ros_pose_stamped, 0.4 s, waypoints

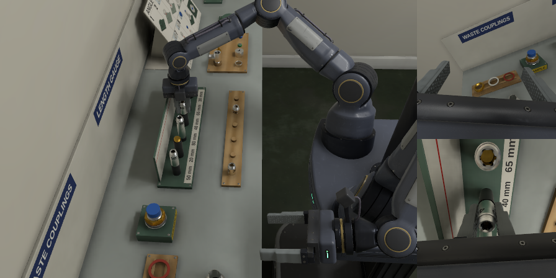R 590 -252 86, 0 0 -100, -100 -10 0, 24. L 322 342 322, 98 -7 -21, -15 -89 -43, 110. Base. Camera 373 743 1047, 9 -66 -74, -100 -8 -5
right_pose: {position: {x: 0.5895, y: -0.2523, z: 0.0856}, orientation: {x: 0.741, y: -0.672, z: 0.001, w: 0.002}}
right_gripper: {position: 0.0242}
left_pose: {position: {x: 0.3220, y: 0.3417, z: 0.3216}, orientation: {x: -0.751, y: 0.200, z: -0.618, w: 0.120}}
left_gripper: {position: 0.1100}
base: {forward: 0.0000, left: 0.0000, turn_left: 0.000}

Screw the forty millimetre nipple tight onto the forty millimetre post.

right_pose: {position: {x: 0.5895, y: -0.2518, z: 0.0856}, orientation: {x: 0.359, y: -0.933, z: -0.001, w: 0.003}}
right_gripper: {position: 0.0163}
left_pose: {position: {x: 0.3219, y: 0.3418, z: 0.3215}, orientation: {x: -0.750, y: 0.200, z: -0.619, w: 0.120}}
base: {forward: 0.0000, left: -0.0001, turn_left: 0.000}
